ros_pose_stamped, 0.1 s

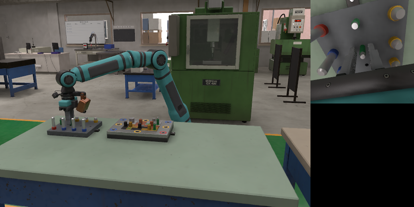R 724 -439 896, 0 0 -100, -98 -19 0, 26. Camera 1772 459 1331, -90 -36 -26, -37 93 -1
pose: {position: {x: 0.7242, y: -0.4386, z: 0.8964}, orientation: {x: 0.772, y: -0.635, z: -0.001, w: 0.002}}
gripper: {position: 0.0263}

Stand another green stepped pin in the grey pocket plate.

pose: {position: {x: 0.7241, y: -0.4387, z: 0.8964}, orientation: {x: 0.772, y: -0.635, z: -0.001, w: 0.002}}
gripper: {position: 0.0093}
